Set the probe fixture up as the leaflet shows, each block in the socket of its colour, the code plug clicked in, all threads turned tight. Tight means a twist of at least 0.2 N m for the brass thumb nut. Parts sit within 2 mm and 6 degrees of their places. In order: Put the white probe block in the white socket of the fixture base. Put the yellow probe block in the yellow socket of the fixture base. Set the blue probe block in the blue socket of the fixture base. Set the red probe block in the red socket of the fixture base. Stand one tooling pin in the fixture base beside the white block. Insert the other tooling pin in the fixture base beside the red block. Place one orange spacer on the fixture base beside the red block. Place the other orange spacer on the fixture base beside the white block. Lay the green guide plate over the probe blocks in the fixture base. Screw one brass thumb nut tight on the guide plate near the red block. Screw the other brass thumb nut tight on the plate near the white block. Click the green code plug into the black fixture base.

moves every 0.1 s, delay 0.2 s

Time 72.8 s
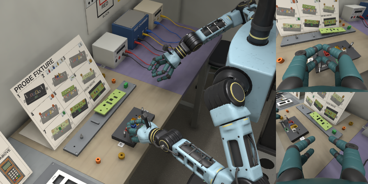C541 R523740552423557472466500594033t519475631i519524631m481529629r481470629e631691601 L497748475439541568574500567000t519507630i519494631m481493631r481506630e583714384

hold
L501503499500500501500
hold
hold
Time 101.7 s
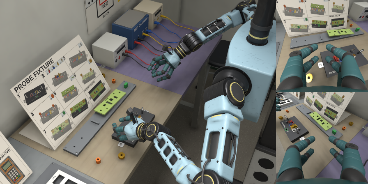C541 R523741552423557472466500594033t519475631i519524631m481529629r481470629e631691601 L484742471440552562571499570019t519517631i519483631m481483631r481517631e551693371

L459517464495503496500e473475504
L469525472496502497500e475487507
L479530481496502498500e478496508
L488529488e483503508
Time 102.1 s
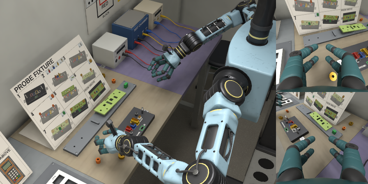C541 R523741552423557472466500594033t519475631i519524631m481529629r481470629e631691601 L469745457446558561575499566019t519517631i519483631m481483631r481517631e543681371

L495526493e489506506
L499517496e494506504
Le497503502
hold
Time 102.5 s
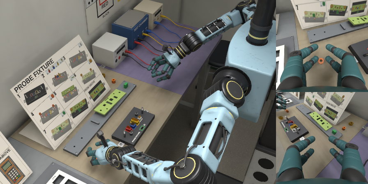C541 R523740552423558472466500594033t519475631i519524631m481529629r481470629e631691601 L463755453449561560576500565019t519517631i519483631m481483631r481517631e537680373

hold
hold
hold
L500502500t500505500i500495500m500495500r500505500
